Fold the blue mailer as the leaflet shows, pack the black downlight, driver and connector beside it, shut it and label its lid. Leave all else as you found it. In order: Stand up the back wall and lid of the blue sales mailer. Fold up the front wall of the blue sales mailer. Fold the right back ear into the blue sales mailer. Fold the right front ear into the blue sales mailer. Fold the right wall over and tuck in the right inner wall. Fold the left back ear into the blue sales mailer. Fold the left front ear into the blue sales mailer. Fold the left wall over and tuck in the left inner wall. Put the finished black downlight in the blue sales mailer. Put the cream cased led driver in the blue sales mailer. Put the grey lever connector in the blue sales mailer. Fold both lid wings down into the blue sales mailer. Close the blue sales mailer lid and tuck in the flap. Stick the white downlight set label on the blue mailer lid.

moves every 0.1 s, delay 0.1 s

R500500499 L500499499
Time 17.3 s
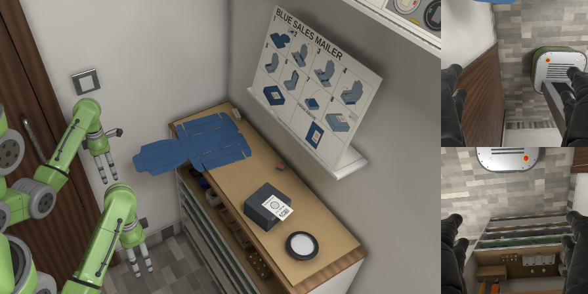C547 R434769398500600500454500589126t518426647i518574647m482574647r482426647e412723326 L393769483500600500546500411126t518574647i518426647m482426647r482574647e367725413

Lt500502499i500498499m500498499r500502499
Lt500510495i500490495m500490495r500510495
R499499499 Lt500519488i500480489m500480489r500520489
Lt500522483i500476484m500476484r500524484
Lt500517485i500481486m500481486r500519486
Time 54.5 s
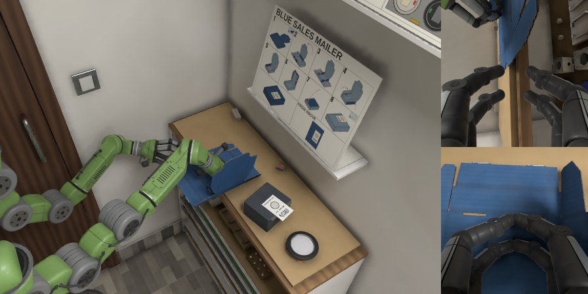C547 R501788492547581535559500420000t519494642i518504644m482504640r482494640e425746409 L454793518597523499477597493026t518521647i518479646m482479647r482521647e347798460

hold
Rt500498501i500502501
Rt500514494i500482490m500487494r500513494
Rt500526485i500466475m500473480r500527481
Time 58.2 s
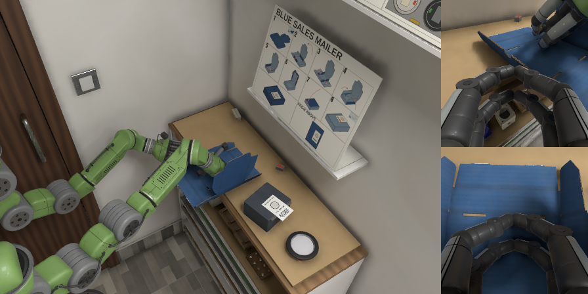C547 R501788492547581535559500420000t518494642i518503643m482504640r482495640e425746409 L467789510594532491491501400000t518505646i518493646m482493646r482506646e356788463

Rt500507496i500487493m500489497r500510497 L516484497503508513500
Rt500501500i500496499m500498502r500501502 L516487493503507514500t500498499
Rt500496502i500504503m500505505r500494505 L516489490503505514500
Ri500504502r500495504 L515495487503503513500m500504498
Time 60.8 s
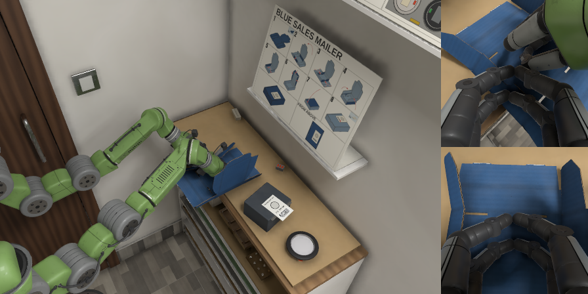C547 R500788492547581535559500420001t519489644i518506645m482505642r482493642e425746409 L481784501569571484477501403000t518506646i518493646m482488646r482500642e378765469

Rt500526485i500466475m500473480r500527481
Rt500528481i500463468m500467472r500533473 Lm500505499
Rt500521486i500468474m500472478r500529479 L502507499498500499500m500505499
R500510497t500506494i500487489m500490493r500511493 L498500506498501497500
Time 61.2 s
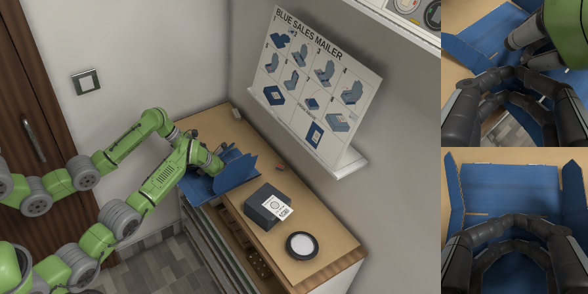C547 R500788492547581535559500420000t519494642i518503643m482504639r482494639e425746410 L481784501569571484477501403000t518506646i518493646m482488645r482500641e378765469

R497505496500500500500t500485502i500514502m500515505r500487505 L496492512497503495500
R491496494501500498500t500477504i500527505m500527507r500476507 L495484514498507495500
R482487491502500496500t500479504r500475507 L496478511498510495500
R473481488504499494500t500490502i500515503m500521506r500480506 L498477506499513496500
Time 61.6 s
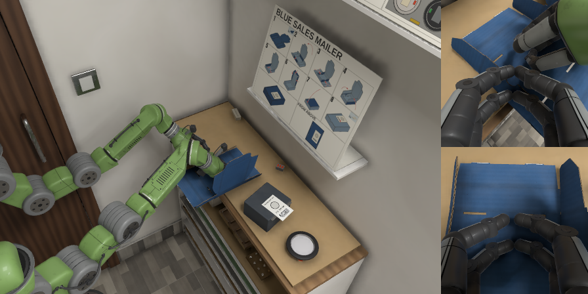C547 R499787491548580535559500420027t519477645i518519646m482518644r482481644e421751407 L480780505571567478470500405000t518506646i518493646m482491645r482505644e378761475

R467476484506499491500t500499501i500504500m500506502r500494502 L500479501499515498500t500503501i500498501m500493502r500509502
R460475479507498490500t500502501i500499500m500499501r500502501 L503482496500517499500t500501501i500500501m500496502r500505502
R455477474508499489500t500503500i500498499m500495499r500505499 L505486490500517499500m500498501r500503501
R452483469509500488500t500503500i500497499r500505499 L506490483500516499500t500498500i500502500
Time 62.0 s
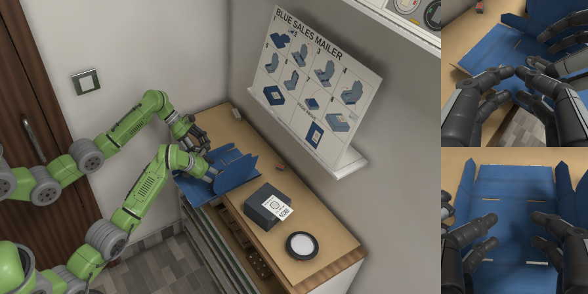C547 R487779486555572542561500421039t519472646i518528647m482530647r482470647e412760399 L480773506567564464453500412000t518508646i518492647m482488647r482511646e381753480

R452489464508501488500m500496499r500504499 L505494476500514500500m500503500r500499500
R453493460508502488500i500498500 L503497471500511500500t500498500m500503500r500498500
R456495457507503489500m500498500r500502500 L500499467499509499500m500503500
R458499454507505490500t500501500 L498501461499508499500i500502500m500504500r500497501
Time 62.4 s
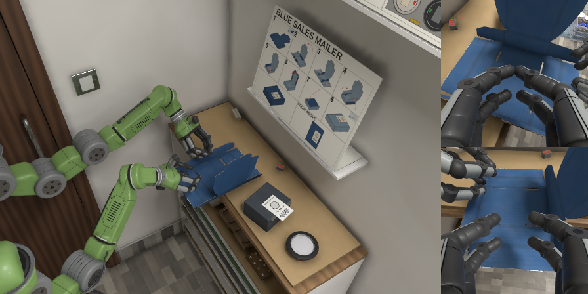C547 R469773472566556550561500420034t519475646i518525647m482525646r482475646e395776381 L482770497559564451436500423000t518507647i518493647m482490647r482510646e386745481

R460500452506507490500i500499500m500499500 L497501459499507499500m500504500r500497500
R460502451506508491500t500501501i500499500r500501500 L496502456499506499500t500498499i500503499m500504500r500496500
R468501459505506492500i500499500m500499500r500501500 L496502464499505499500t500488494i500518491m500515492r500485492
R483501477t500501501i500499500r500501500 L497501479t500476485i500534477m500531479r500469479
